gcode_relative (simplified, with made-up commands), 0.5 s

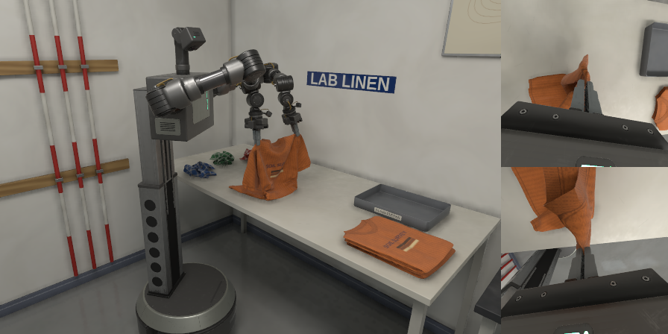R 382 91 302, 7 -5 -100, 90 -42 9, 3. L 551 334 301, 31 19 -93, 70 -71 9, 4. Base. Camera 722 -1515 736, -21 92 -32, 97 23 1

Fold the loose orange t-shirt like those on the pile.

T1 G91 G1 X-2.3 Y10.0 Z-0.3 A-0.1 B0.1 C1.5 S0.8
T2 G91 G1 X-8.1 Y14.2 Z0.3 A-0.1 B0.1 C1.5 S0.9
M100 (base) 0.0 0.0 -1.0
